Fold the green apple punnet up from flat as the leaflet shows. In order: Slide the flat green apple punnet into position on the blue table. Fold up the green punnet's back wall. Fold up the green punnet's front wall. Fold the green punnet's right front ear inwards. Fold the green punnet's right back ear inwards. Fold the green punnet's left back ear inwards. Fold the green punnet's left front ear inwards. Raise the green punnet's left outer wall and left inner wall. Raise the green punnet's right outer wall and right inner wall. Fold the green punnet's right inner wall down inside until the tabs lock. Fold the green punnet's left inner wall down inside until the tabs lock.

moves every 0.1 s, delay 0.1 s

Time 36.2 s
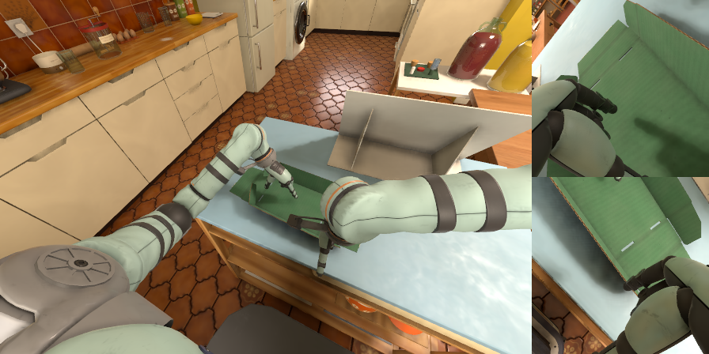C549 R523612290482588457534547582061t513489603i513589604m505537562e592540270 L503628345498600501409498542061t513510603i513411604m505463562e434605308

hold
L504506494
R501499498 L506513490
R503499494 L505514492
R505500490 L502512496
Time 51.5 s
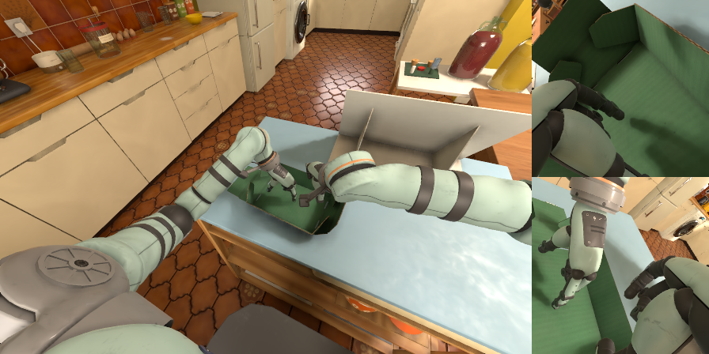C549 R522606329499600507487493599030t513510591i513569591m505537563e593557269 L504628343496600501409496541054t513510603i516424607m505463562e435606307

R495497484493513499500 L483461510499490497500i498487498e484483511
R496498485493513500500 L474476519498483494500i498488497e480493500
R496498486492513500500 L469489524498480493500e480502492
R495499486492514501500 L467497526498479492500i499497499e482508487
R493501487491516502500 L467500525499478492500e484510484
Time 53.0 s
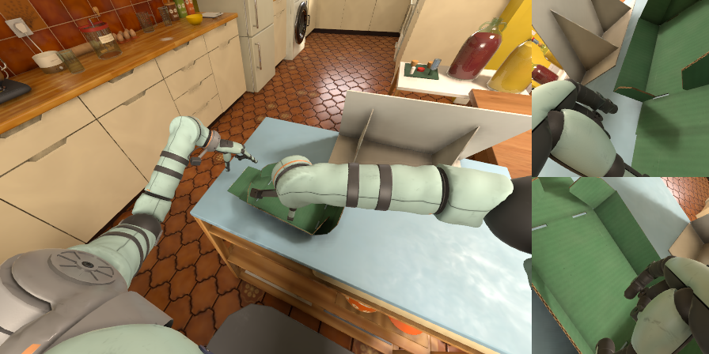C549 R510615321494598482532519593030t513510591i513569591m505537563e574554279 L471620368517598503403518484060t513510603i513411604m505463562e418605302

L500499499
hold
R500498498
hold
R501498498
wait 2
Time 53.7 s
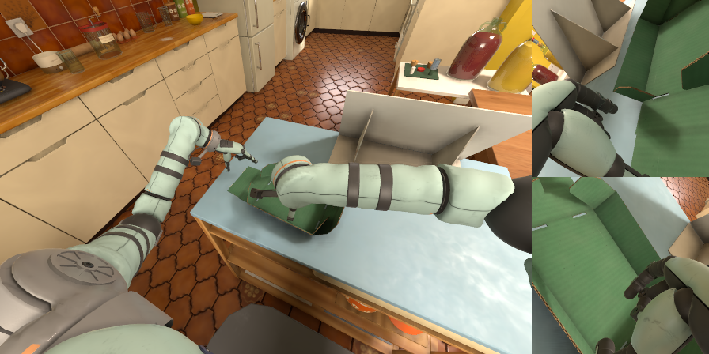C549 R510615321494598482532519593030t513510591i513569591m505537563e574554279 L471620368517598503403518484060t513510603i513411604m505463562e418605302

R496510500t500495504i500505505 L497506500t500492500i500505501
R492521501t500491509i500510511 L494514501t500488496i500510498
R495525500t500488512i500514512 L495518501t499486490i499511495
R499524499t499485509i500511508 L498519500t499487487i499512488
R500521498t501489504i500506503 L500519498t500491494i500509495
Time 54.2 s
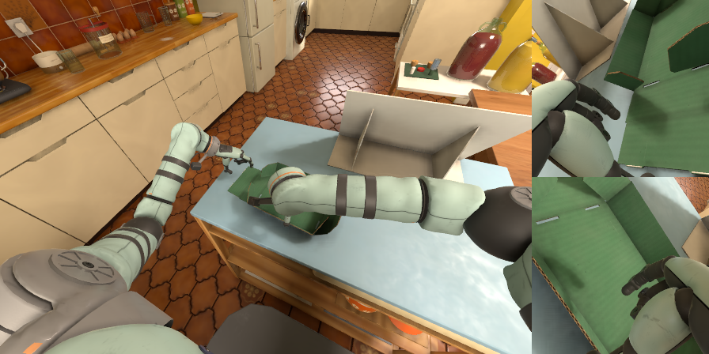C549 R508624322494598482532519593048t513500602i513583603m505537563e571560279 L469627369518598502403518484040t513496598i513423601m505463562e418606300

R501518498t500493500i500504500 L501517498t500489500i501512498m500500498
R501515499t500497499 L501514498t500499498i500501496m499500500
R500511499 L501511498t500499500i501502499m500500499
R500511498 L504505497t501491498i502510497m500500498e507504499
R501512499i502502500 L507501497t500503498i500499497m500500501e507504499
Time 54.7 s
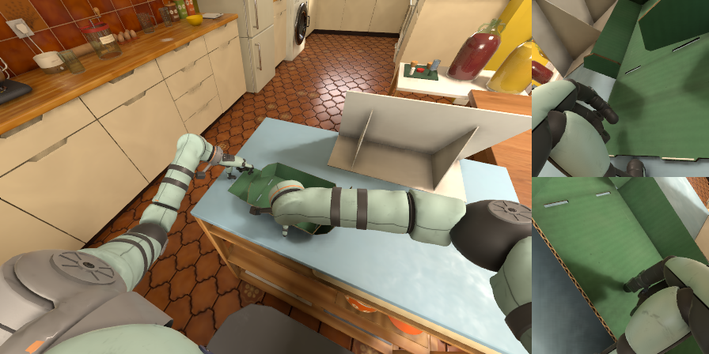C549 R508632323495599484532517593060t513490603i511588604m505537563e570566279 L469635369517598503403518484027t512488593i513433595m505463561e421610299

R502512500 L509501497t501498498i500502498m500500501
R502512500496501501500i503501500 L510501497t502502498i499495498m500500502
R503511500i504502500 L508500497t503501499i499496499
R503511500i505502500 Lt505501498
hold
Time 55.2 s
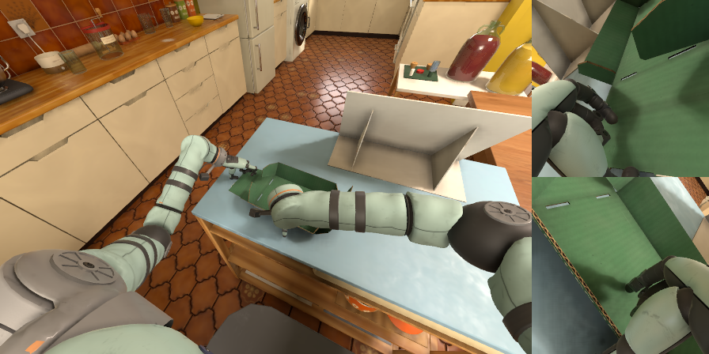C549 R508632323495599488533513594060t513490603i510588604m505537563e570566279 L472635368517599503403517484031t507491591i513432592m505463562e424611298

Ri506502500 Lt508499499
Ri507502500 Lt509498499
Lt510498499
Ri508503500 Lt511497498
L505497499t511497498
Ri508503500 L505493499t511497498
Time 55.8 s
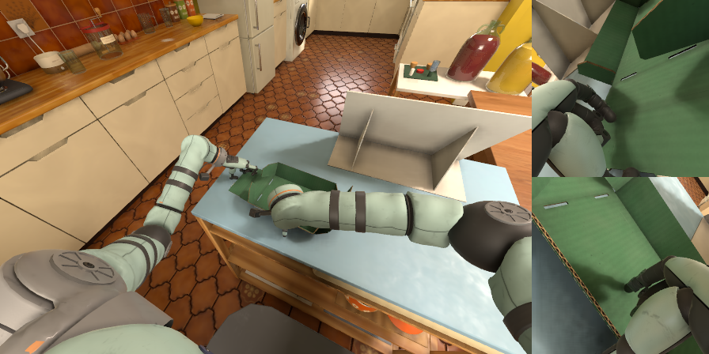C549 R508632323496599488533513594060t513490603i511588604m505537563e570566279 L472635368517599503403517485031t509491591i513431591m505463562e423611299

Ri508503499 L506489498t511497497
Ri509504499 L508486497t511497497
L509486495
L510487495t510498497
L510491495
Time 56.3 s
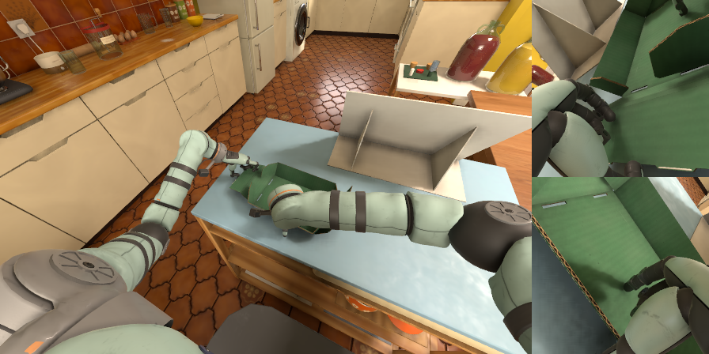C549 R508632323495599488533513593060t513490603i513588604m505537563e570566279 L474629367518598503403518485029t514488590i513430590m505463562e422609300

Ri508504499 L508494497t506500498
L501499501t505502498i500502501
L491505507t495503501i500501500
L485513511t493504501
L485520511t493503501e504502499
